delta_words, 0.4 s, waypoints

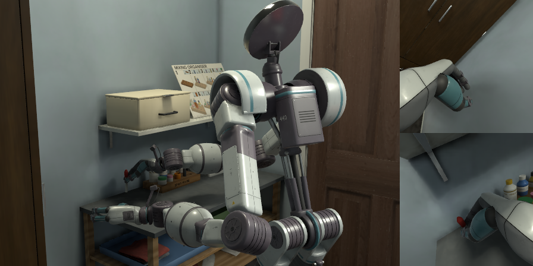R -334 602 2024, -80 58 -18, -23 -2 97, 0, tips 21 43 153, 25 70 155, 8 55 79. L -380 620 1647, -77 18 62, 64 8 77, 22, tips 21 -37 154, 30 -80 155, 6 -79 155. Base. Camera 718, 0 19 98, 100 0 0

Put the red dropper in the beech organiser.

R right 117 up 3 away 57 cw 12t502509498i501490497m500500500 L right 0 tipaway 0 open 1t500500500i500500500m500501500 B500500500
